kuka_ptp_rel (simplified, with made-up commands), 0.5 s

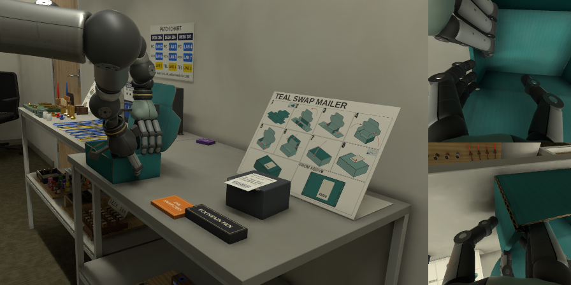R joints 85 41 -105 113 -51 -30 62, 554 -108 36, 45 21 -87, -7 98 20, 9, tips 0 -12 143, 23 15 145, 0 15 145, -23 15 145. L joints 100 -9 -120 54 -66 30 63, 611 -56 88, -3 -8 -100, 6 100 -8, 81, tips 0 49 145, 23 -50 146, 0 -50 146, -23 -50 146. Torso joints 751. Base. Camera 82 -1060 367, 61 76 -22, 78 -62 4

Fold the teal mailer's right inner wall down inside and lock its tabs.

R: PTP_REL {A1 0.52, A2 -0.59, A3 0.30, A4 0.96, A5 -1.64, A6 -1.21, A7 1.83}
R: GRIP(9.7)
R: SET_thumb({thumb_x 0.0, thumb_y -5.6, thumb_z 2.4})
R: SET_index({index_x 0.0, index_y -4.3, index_z 0.9})
R: SET_middle({middle_x 0.0, middle_y -4.2, middle_z 1.2})
R: SET_ring({ring_x 0.0, ring_y 4.4, ring_z 2.0})
L: GRIP(65.4)
L: SET_index({index_x 0.0, index_y 2.5, index_z -0.1})
L: SET_middle({middle_x 0.0, middle_y 2.3, middle_z 0.0})
L: SET_ring({ring_x 0.0, ring_y 1.4, ring_z 0.2})
